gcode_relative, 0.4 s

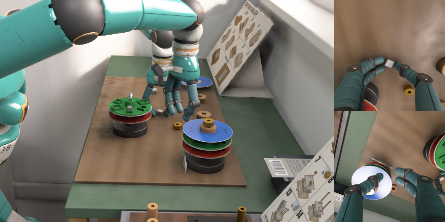R 559 30 138, 0 0 -100, -59 80 -1, 26, tips 0 -22 146, 12 21 147, -12 21 146. L 491 260 26, 0 0 -100, 100 1 0, 22, tips 0 20 146, 12 -20 147, -12 -19 146. Base. Camera 571 -882 567, -5 90 -43, 100 7 5

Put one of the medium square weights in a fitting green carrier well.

T1 G91 G1 X0.0 Y0.0 Z0.0 A0.0 B0.0 C0.0 S25.4
T2 G91 G1 X0.0 Y0.0 Z0.0 A0.0 B0.0 C0.0 S8.1
T2 M100 (thumb) 0.0 -8.5 0.1
T2 M100 (index) 0.0 8.4 -0.4
T2 M100 (middle) 0.0 7.4 0.1
